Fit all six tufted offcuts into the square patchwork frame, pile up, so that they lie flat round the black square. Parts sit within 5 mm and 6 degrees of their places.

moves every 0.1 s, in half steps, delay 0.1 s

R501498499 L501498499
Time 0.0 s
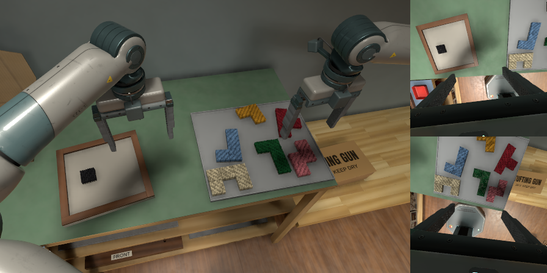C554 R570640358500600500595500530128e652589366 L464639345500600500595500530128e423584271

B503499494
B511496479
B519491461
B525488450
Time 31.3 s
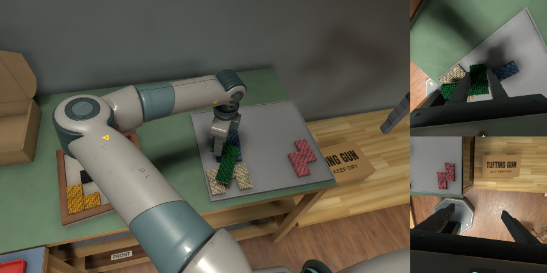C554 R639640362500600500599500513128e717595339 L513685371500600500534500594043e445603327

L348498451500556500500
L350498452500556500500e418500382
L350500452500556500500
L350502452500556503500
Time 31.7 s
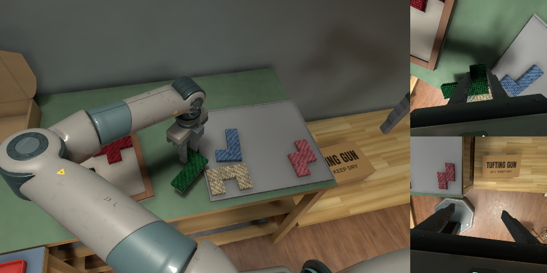C554 R638639362500600500599500513128e717594339 L488685364501600500562499579043e429604307

L348508454500556503500
L349512455500556503500
L359514457500554500500
L372518459500548500500
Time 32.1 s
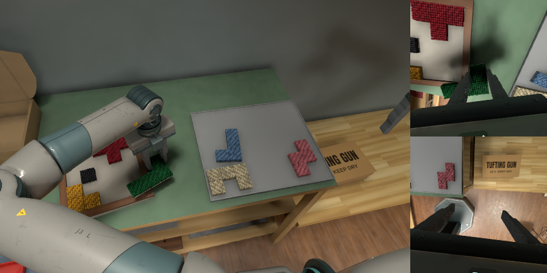C554 R638640361500600500599500513128e717593339 L463686356500600500583500556043e420605287

L405516469501536501500
L439512480500524503500
L471506489
hold
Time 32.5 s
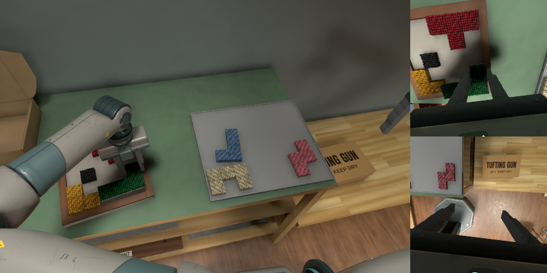C554 R638640361500600500599500513128e717593339 L448689352500600500593500538043e416606274

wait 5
L503496500
hold
hold
hold
L501508499e501514504
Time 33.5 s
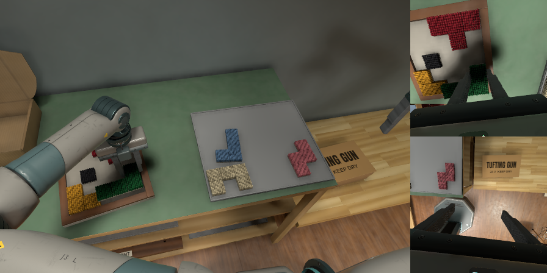C554 R638640362500600500599500513128e717593339 L447689351500600500593500537043e416607274

L503518497
L503528497
L501528499
L501528499
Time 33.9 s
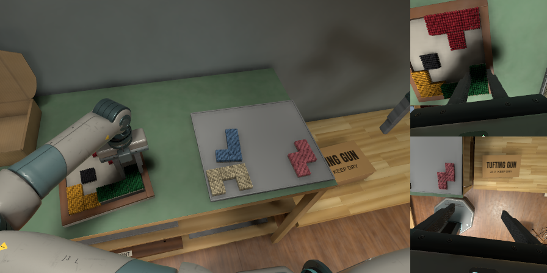C554 R638640362500600500599500513128e717594339 L447692351500600500593500537043e416609274

L501526499
L501518499
hold
hold
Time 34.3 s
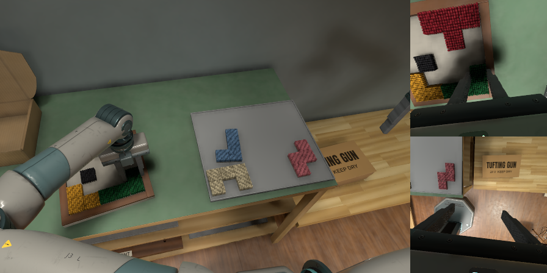C554 R638640362500600500599500513128e717594339 L447697351500600500593500537043e416610275

hold
L500498497500500500510
L500498497500500500506
hold
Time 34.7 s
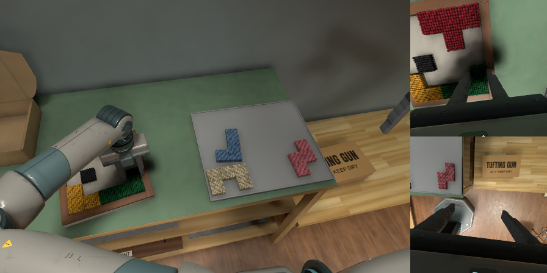C554 R638640362500600500599500513128e717594339 L447697351500600500593500537053e416610275

hold
L501496499
L501486499
L504474499
L511462501
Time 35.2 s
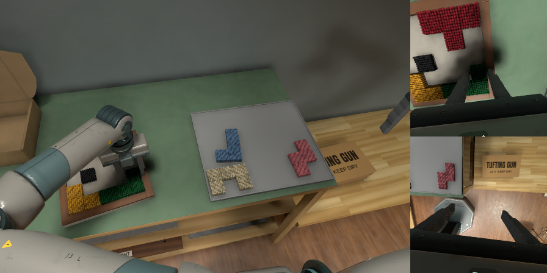C554 R638640362500600500599500513128e717594339 L447697351500600500593500537049e416610274

L524456503
L558456507500502500500
L593462513500504500540
L625474517500504500540e523490579
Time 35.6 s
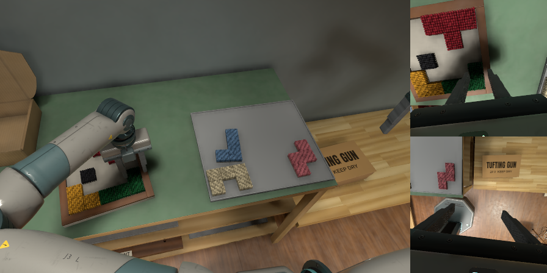C554 R638640361500600500599500513128e717594339 L451690352500600500593500537049e416609275

L645484520500504500540e532490598
L655490522500504500500e542494610
L659496521500504500500e550496619
L657496523500504500500
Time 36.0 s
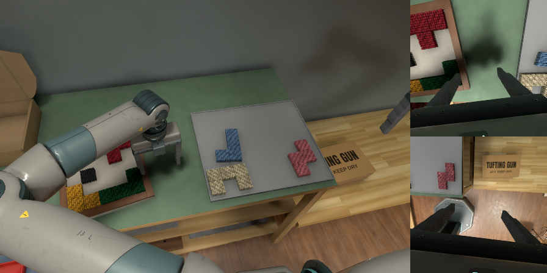C554 R638640362500600500599500513128e717594339 L476687356499600500594501534100e423607294

L657498523499504499500
L656498521500504497500
L658498520500506497500
L658500520e596502618
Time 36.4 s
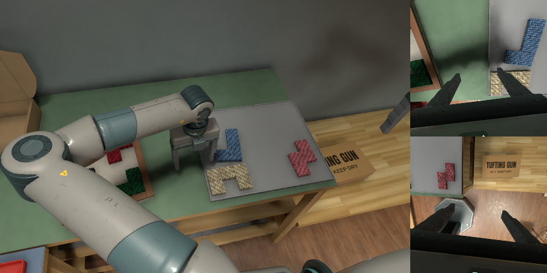C554 R638640362500600500599500513128e717594339 L498687360499600500595501533100e431607310

L659498521501506499500
L657498523
L657498523500504500500
L656498521500504500500
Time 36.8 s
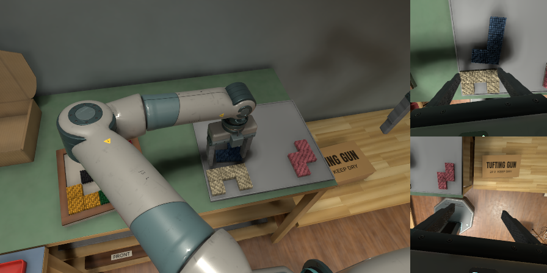C554 R639640362500600500599500513128e717594339 L528687364499600500596501529100e453608334

L656498521501504499500
L656500521501506499500
L656502521e644508570
L657506523500506497500e650508562
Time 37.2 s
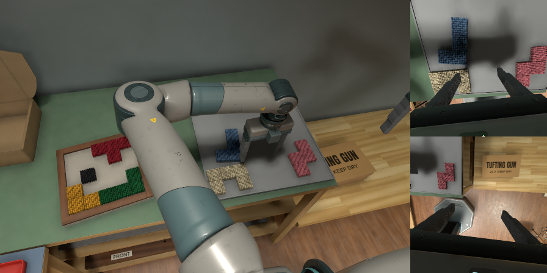C554 R639640362500600500599500513128e717594339 L550687368499600500596501527100e470609345

L656512521
L648518521501504499500
L632520518501504499500
L598518514
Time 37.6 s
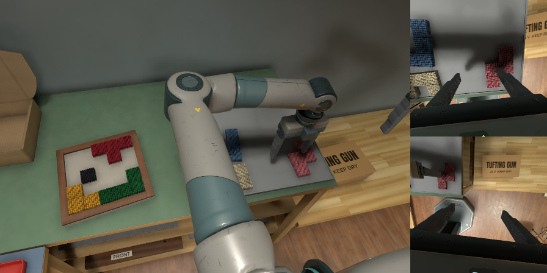C554 R639640362500600500599500513128e717594339 L576689372499600499597501525100e494611354

L563514508
L530508503
hold
hold
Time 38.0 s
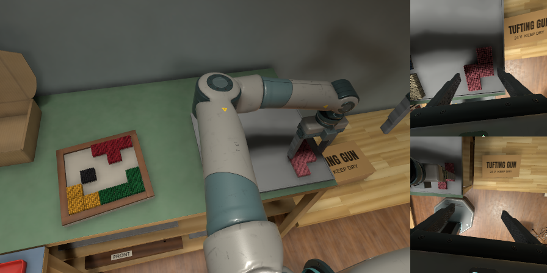C554 R639640362500600500599500513128e717594339 L590692374499600500597501524100e507613357

hold
hold
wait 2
L496498498
hold
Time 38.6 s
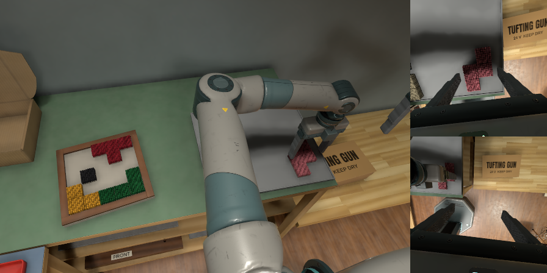C554 R639640362500600500599500513128e717594339 L590692374500600500597500524100e507613357

L496498498
hold
L497498497
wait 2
L499516499
L499532499500502500500
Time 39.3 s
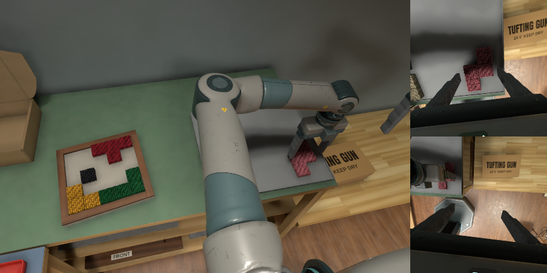C554 R639640362500600500599500513128e717594339 L590692374500600500597500524100e507613357

L499540499
L497534500
L499520499
L499508499
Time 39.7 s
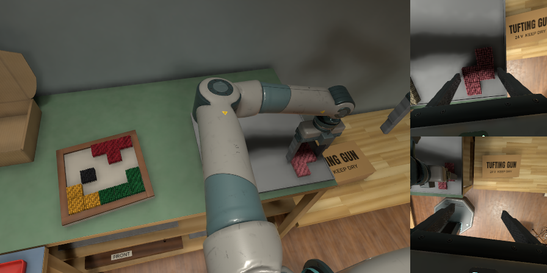C554 R639640362500600500599500513128e717594339 L589698374500600500597500523100e508617356

hold
hold
L499498499500500500478
hold
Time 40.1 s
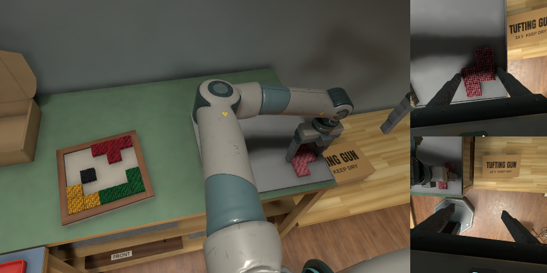C554 R639640362500600500599500513128e717594339 L589699374500600500597500523100e508618356

hold
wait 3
L500482497
L499464499
L495446497
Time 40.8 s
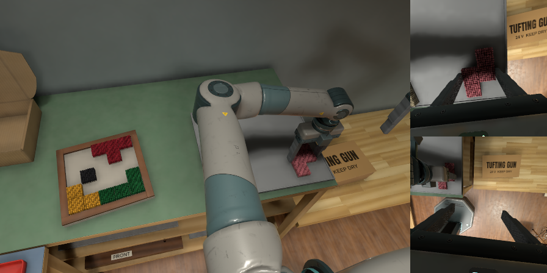C554 R639640362500600500599500513128e717594339 L589699374500600500597501523088e508617356

L483438496
L452440495500498500500
L417448491
L377462489500496500500
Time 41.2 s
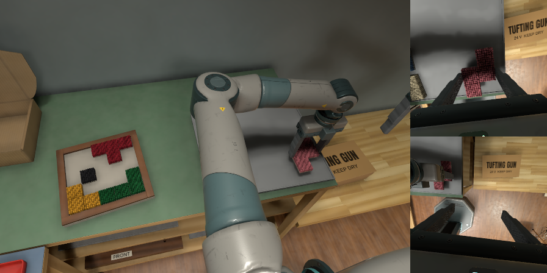C554 R639640362500600500599500513128e717594339 L587690374500600500597500523088e505612356

L351478486500496500500
L335490484500496500500
L328494482500496500500
L328496482499496501500e351488430
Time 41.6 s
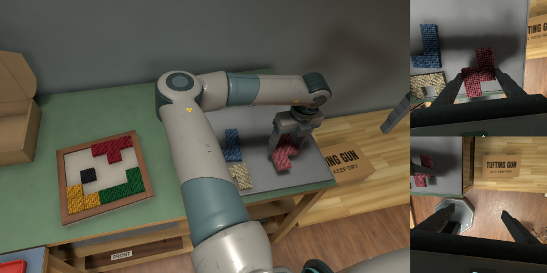C554 R638640362500600500599500513128e717594339 L565685372500600501597500525088e483609351

L328498482499496501500
L328498482499496501500
L328500482499494501500
L327498484
